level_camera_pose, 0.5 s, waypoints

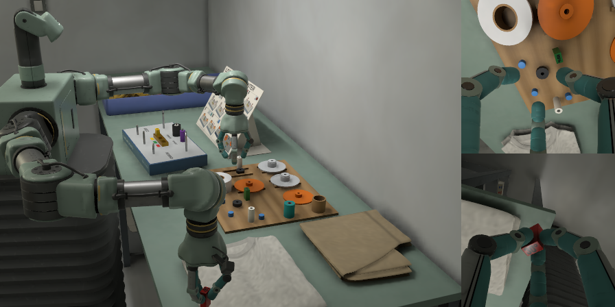R -54 698 898, 0 100 0, -100 0 -8, 10, tips 0 -15 146, 9 5 146, -12 7 147. L 14 702 1610, 0 100 0, 87 0 48, 48, tips 0 32 147, 28 -16 147, -28 -16 147. Base. Camera 866, 0 40 92, 100 0 0
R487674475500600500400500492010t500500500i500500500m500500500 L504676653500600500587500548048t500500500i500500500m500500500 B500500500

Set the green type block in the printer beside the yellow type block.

R487675474500600500400500492000t500509496i498498499m507492496 L514696650500600500569500572048
